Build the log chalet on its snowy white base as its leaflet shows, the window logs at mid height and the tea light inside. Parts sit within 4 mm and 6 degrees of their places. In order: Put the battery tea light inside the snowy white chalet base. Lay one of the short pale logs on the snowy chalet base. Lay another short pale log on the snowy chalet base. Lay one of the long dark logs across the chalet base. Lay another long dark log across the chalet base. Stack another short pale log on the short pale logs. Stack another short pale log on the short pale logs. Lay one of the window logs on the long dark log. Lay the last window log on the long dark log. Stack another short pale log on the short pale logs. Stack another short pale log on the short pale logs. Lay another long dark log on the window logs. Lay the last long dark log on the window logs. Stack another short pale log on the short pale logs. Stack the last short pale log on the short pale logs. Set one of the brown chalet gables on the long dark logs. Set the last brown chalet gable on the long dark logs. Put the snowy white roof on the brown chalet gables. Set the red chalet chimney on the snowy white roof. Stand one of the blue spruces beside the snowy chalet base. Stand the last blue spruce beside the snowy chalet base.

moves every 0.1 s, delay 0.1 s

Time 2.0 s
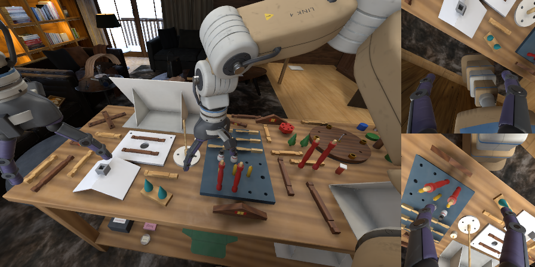C541 R505584326500600500408500460126t500426646i500574647e557499319 L432558299500600500592500540126t500575646i500426647e413484245 E477540

R500501499 L500501498
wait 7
R500487498 L496499500501496489500t500489500i500511500
R500474498 L492496501502493479500t500488500i500512500
R499467498e501476481 L488492502504491473500t500489500i500511500
R499468498e499475479 L486488502505491472500t500492499i500510499
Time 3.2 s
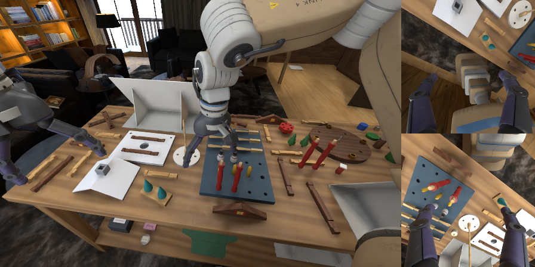C541 R505578326500600500408500460126t500426646i500574647e558496317 L431557300514599502589487544115t500566647i500435647e404486243 E477540

R501467498e498477480 L482478502508489469500t500493500i500511500
R501467499e497479479 L477468502511488466500t500494500i500511500
R501468499e495478476 L468455500516487463500t500494500i500512500
R500470498 L458444496520487461500t500494500i500512500
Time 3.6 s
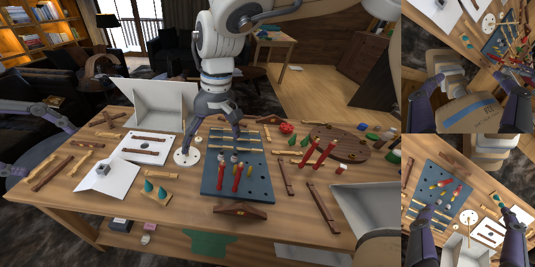C541 R506565326500600500408500460126t500426646i500574647e559487309 L425547302553583517567447552093t500557646i500447647e382498231 E477540

R500481498 L448434486524487462500t500493500i500512500
R501494499 L441427476528486464500t500492500i500512500
L436422461531487467500t500492500i500510500
L437420449534488470500t500492500i500505500
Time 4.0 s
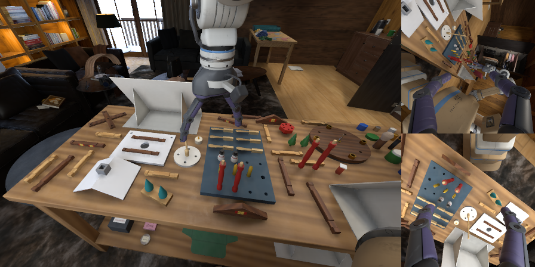C541 R506556326500600500408500460126t500426646i500574647e558482304 L406520298579536550519409536072t500549646i500460647e365518208 E477540

L453426446533495475500t500492500i500504500
L475436450531502480500t500491500i500502500
L490442454531507483500t500496499i500510498
L499448454531512484500t500497500i500501500
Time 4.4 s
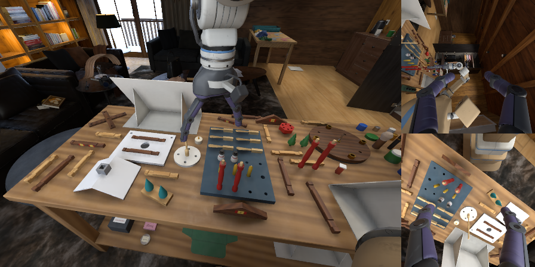C541 R506556326500600500408500460126t500426646i500574647e558482304 L386488279577483561484402492056t500539646i500466647e364534189 E477540

L502451451532516484500t500494499i500508498e494512531
L499456443534519483500t500497501i500496501
L494458431538521482500t500498500
L486468422541523481500
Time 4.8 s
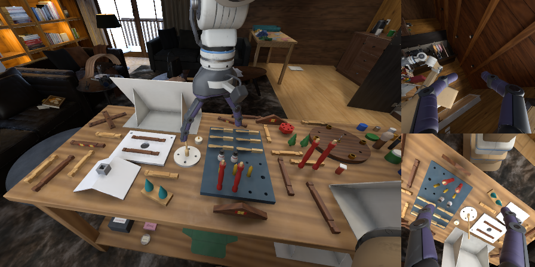C541 R506556327500600500408500460126t500426646i500574647e558482304 L384469261578450538464415462045t500534646i500472646e362539195 E477540

L480481420542523482500e505524561
L472496420542524483500e511526567
L466509421541523483500e516519567
L461523425542523484500e523509569
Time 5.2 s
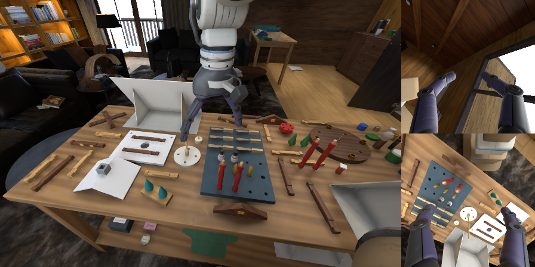C541 R506556326500600500408500460126t500426646i500574647e558482304 L378456227566427481434456440049t500533646i500468647e363548215 E477540

L459536430543523484500e526496568
L457549441543523485500e531486565
L456559450544523486500e533473559
L458568464544522486500e534463552
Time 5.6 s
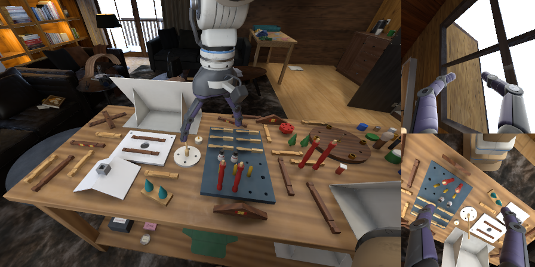C541 R506556326500600500408500460126t500426646i500574647e558482304 L361467196538444427413505451049t500533646i500467647e372550238 E477540

L460574478543521486500e535456543
L464580492544521487500e537448535
L468582506545520488500e531442523
L475579521545519488500e530436512
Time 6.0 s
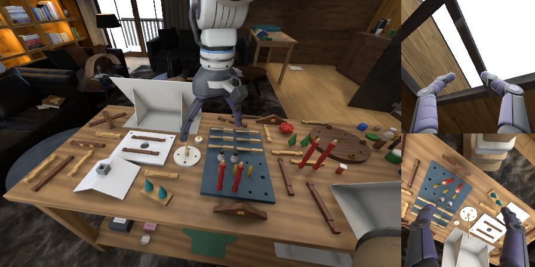C541 R506556326500600500408500460126t500426646i500574647e558482304 L341501181504500400410543496049t500533646i500467647e384536255 E477540

L481577533544519487500e527435501
L489571546544518487500e524436491
L495567557545517487500e517437479
L503555563543515487500e512442471
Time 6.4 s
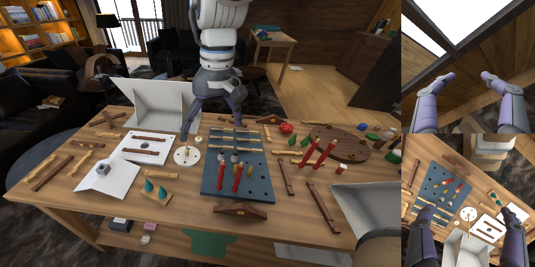C541 R506556326500600500408500460126t500426646i500574647e558482304 L331534193487558420423545545049t500533646i500467647e394513257 E477540

L508543562539514487500e507450465
L512530559535512489500e503459464
L515520554532510490500e500466464
L517512550528509490500e497473464
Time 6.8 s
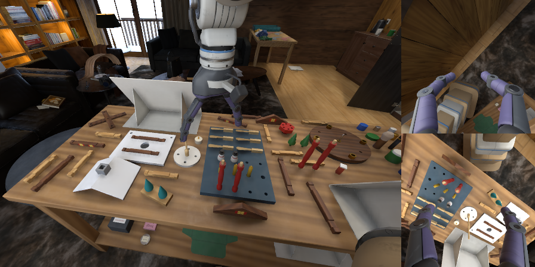C541 R505556326500600500408500460126t500426646i500574647e558482304 L333554220490593464441523577049t500533646i500467647e398494246 E477540

L518508548527508490500e493480465
L513503532519506494500
hold
L503501501
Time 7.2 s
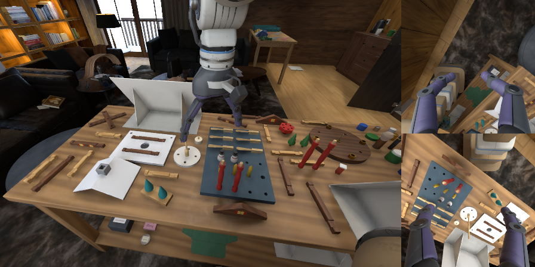C541 R506556326500600500408500460126t500426646i500574647e558482304 L339558238499600496451503587049t500533646i500467647e397486235 E477540

L502501499
hold
hold
L502501498
R503502498 L503501497
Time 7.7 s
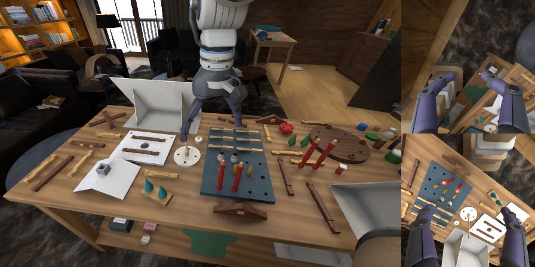C541 R506556326500600500408500460126t500426646i500574647e558482304 L339558240500600500452500588049t500533646i500467647e397486234 E477540

hold
hold
L502501499
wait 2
B499501497
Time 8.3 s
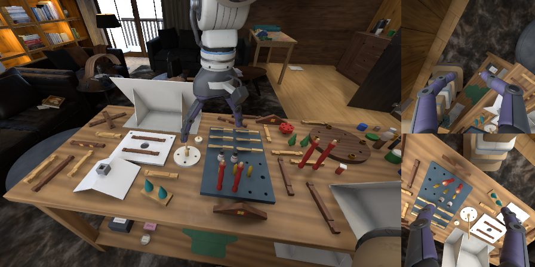C541 R506556326500600500408500460126t500426646i500574647e558482304 L339558240500600500452500588049t500533646i500467647e397486235 E477540

B498504491
L502501499 B498506484
B497508478
B495511471
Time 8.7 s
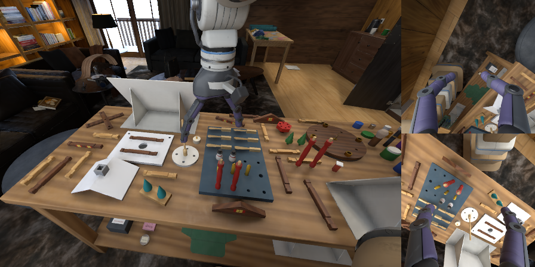C541 R506556326500600500408500460126t500426646i500574647e558482304 L339558239500600500452500588049t500533646i500467647e397486235 E477540

B494514464
B494516459
B493518454
B492520447
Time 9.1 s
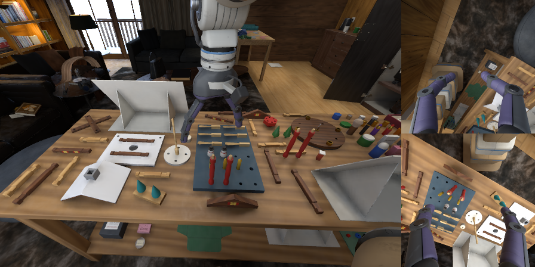C541 R506556326500600500408500460126t500426646i500574647e558482304 L339558239500600500452500588049t500533646i500467647e397486235 E477540

B491522442
B491525438
B490526434
B489528428
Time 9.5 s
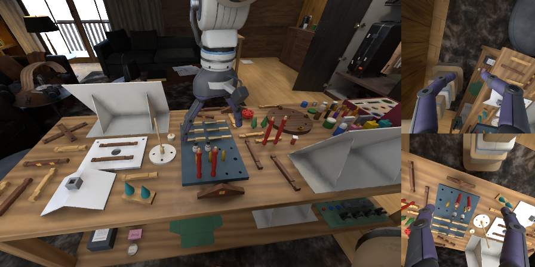C541 R506556326500600500408500460126t500426646i500574647e558482304 L339558239500600500452500588049t500533646i500467647e396486235 E477540

B489529424
B489531422
B489532418
B488533416
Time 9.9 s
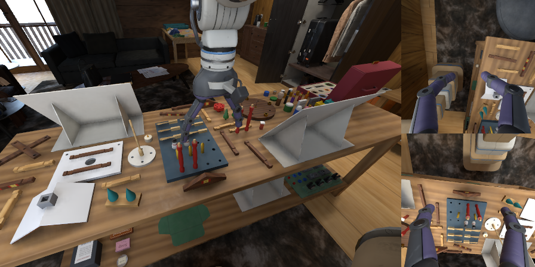C541 R506556326500600500408500460126t500426646i500574647e558482304 L339558240500600500452500588049t500533646i500467647e396486235 E477540

B488534414
B488534413
B488535410
B487536409
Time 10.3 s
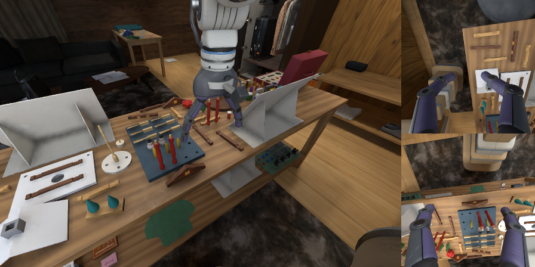C541 R506556326500600500408500460126t500426646i500574647e558482305 L339558240500600500452500588049t500533646i500467647e396486235 E477540

B487536409
B488535410
B488535411
B488535412
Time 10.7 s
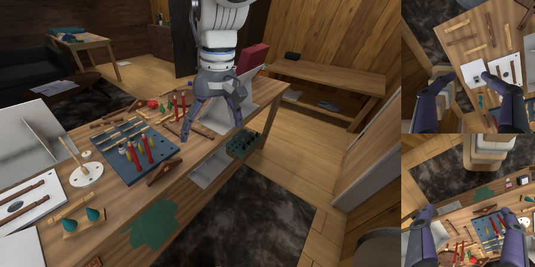C541 R506556326500600500408500460126t500426646i500574647e558482304 L339559240500600500452500588049t500533646i500467647e397486235 E477540

B488534414
B487534414
B488532418
B489531420
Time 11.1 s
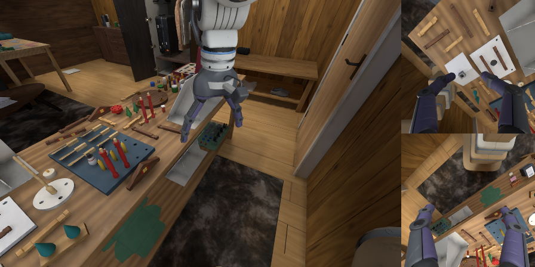C541 R506556326500600500408500460126t500426646i500574647e558482304 L339559240500600500452500588049t500533646i500467647e397486235 E477540

B489530424
R502502500 B489529427
B490526432
B491524437
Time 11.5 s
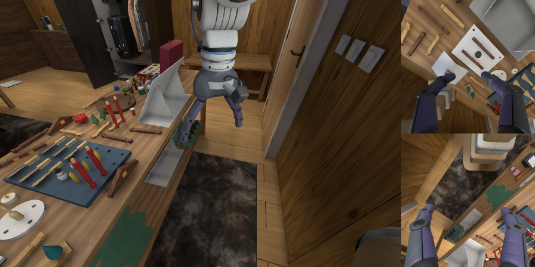C541 R506556326500600500408500460126t500426646i500574647e558482304 L339559240500600500452500588049t500533646i500467647e397486235 E477540

B491523441
B492521447
B493519451
B494516458
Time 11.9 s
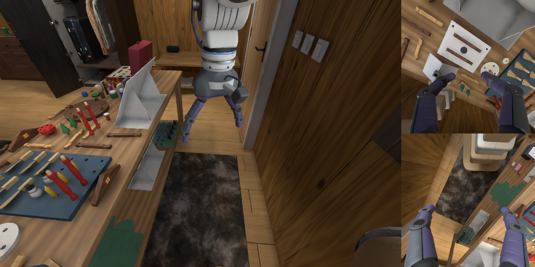C541 R506557326500600500408500460126t500426646i500574647e558482304 L340558240500600500452500588049t500533646i500467647e397486235 E477540

B494514464
B495512470
B496509476
B497506483
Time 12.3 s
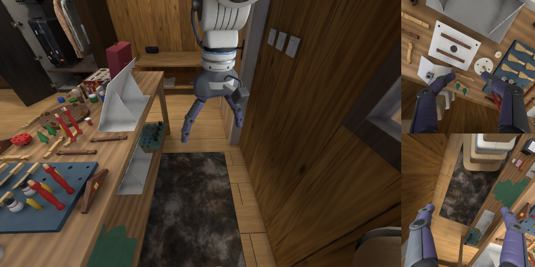C541 R506557326500600500408500460126t500426646i500574647e559482304 L340558240500600500452500588049t500533646i500467647e397486235 E477540

B498504489
hold
hold
B500501498
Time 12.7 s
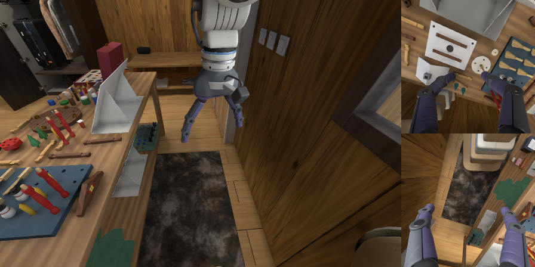C541 R506556326500600500408500460126t500426646i500574647e559482304 L340558240500600500452500588049t500533646i500467647e397486235 E477540

B500502496
B499502495
B499502494
B499503492
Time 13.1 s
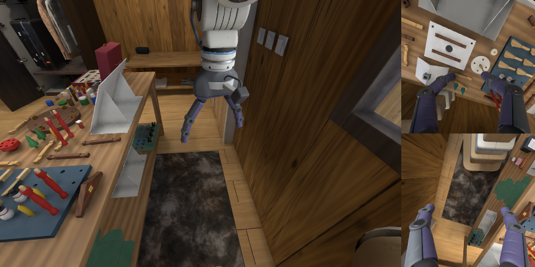C541 R506557326500600500408500460126t500426646i500574647e558482304 L339559239500600500452500588049t500533646i500467647e397486235 E477540

B498504490
B498505488
B498505487
B498505486
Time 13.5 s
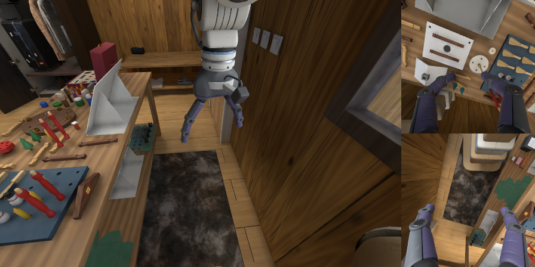C541 R506556326500600500408500460126t500426646i500574647e558482304 L339558240500600500452500588049t500533646i500467647e397486235 E477540

B497505485
B497506484
B497507483
B497507483
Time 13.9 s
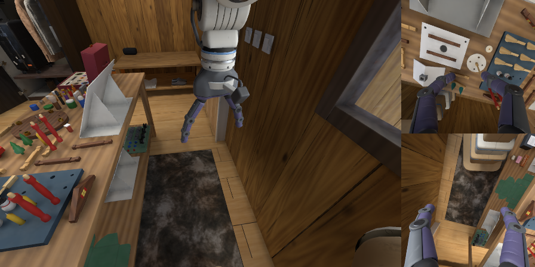C541 R506557326500600500408500460126t500426646i500574647e558482304 L340558240500600500452500588049t500533646i500467647e397486235 E477540

B497507483
B497507482
B497507481
B497507481
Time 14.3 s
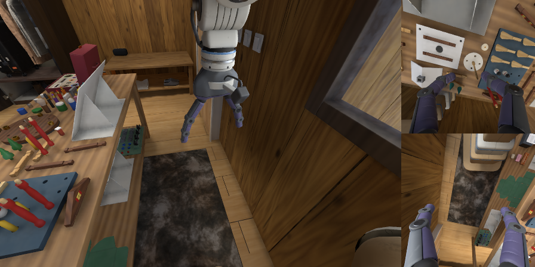C541 R506556326500600500408500460126t500426646i500574647e558482304 L340559240500600500452500588049t500533646i500467647e397486235 E477540

B497507482
B497507482
B497507482
B497507481
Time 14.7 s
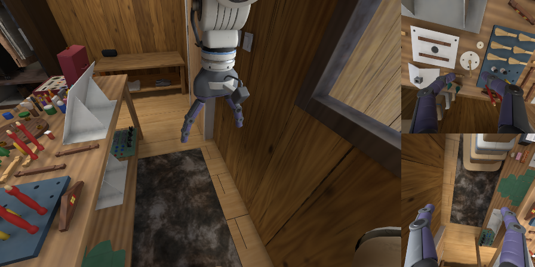C541 R506556326500600500408500460126t500426646i500574647e558482304 L340558240500600500452500588049t500533646i500467647e397486235 E477540

B497507482
B498506483
B498506485
B498506486
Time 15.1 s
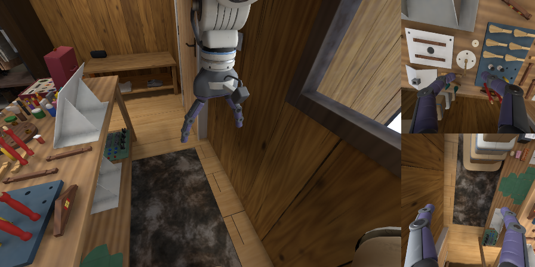C541 R506556326500600500408500460126t500426646i500574647e558482304 L340559240500600500452500588049t500533646i500467647e397486235 E477540

B497505486
B498504487
B498504489
B498504491
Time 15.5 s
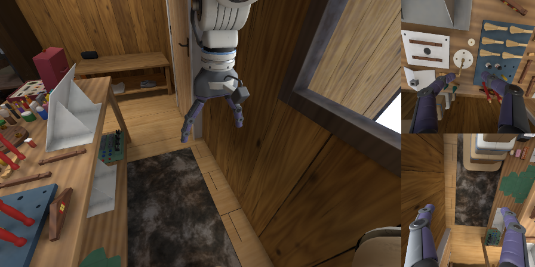C541 R506556326500600500408500460126t500426646i500574647e559482304 L340559240500600500452500588049t500533646i500467647e397486235 E477540

B499503492
B499503493
B499502495
B499502496
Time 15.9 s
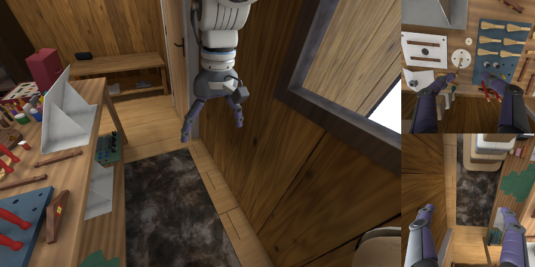C541 R506556326500600500408500460126t500426646i500574647e558482304 L340559240500600500452500588049t500533646i500467647e397486235 E477540

hold
hold
hold
hold
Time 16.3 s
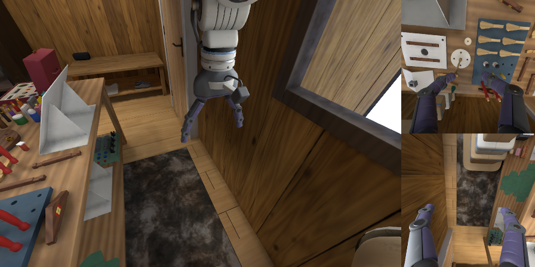C541 R506556326500600500408500460126t500426646i500574647e559482304 L340558240500600500452500588049t500533646i500467647e397486235 E477540

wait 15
E507500
E526502
E555504
E589506
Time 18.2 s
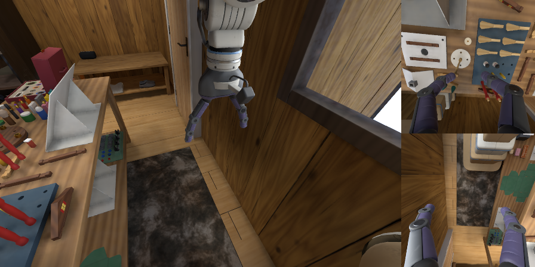C541 R511556326500600500406500465126t500426646i500574647e562482301 L340558247500600500457500590049t500533646i500467647e397486240 E480540

E619507
E643509
E658510
E660510
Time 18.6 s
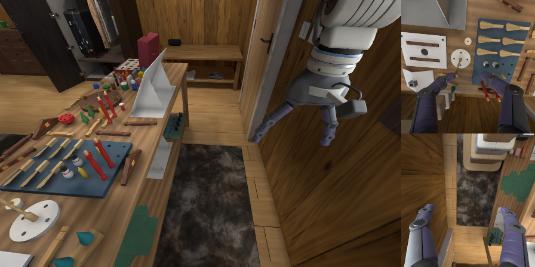C543 R554556309500600500401500513126t500426646i500574647e588482264 L367558320500600500504500600049t500533646i500467647e414485287 E508542

E652510
E634508
E610507
E577505
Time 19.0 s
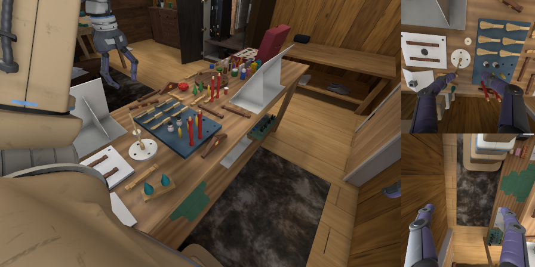C545 R590555263500600500427500568126t500426646i500574647e591481206 L444557381500600500562500579049t500533646i500467647e462485327 E543544

hold
hold
hold
hold
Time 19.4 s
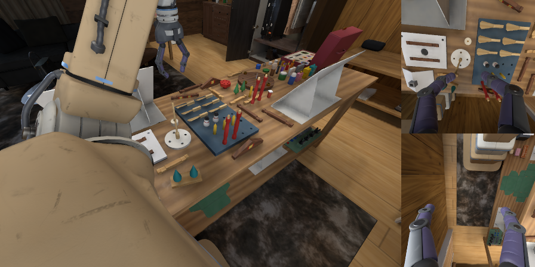C546 R594555245500600500442500581126t500426646i500574647e584481189 L475557389500600500576500565049t500533646i500467647e482484332 E555545

hold
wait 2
L492498500
L483496502501501501500e487495500
L468496505501503502500e482496503
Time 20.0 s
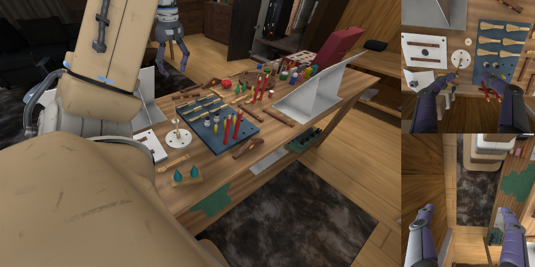C546 R594555244500600500442500582126t500426646i500574647e583481188 L473556390500600500576500565049t500533646i500467647e482484333 E555545

L456497507501505503500
L445498510501505504500
L441500511502505504500
L440500512502505504500
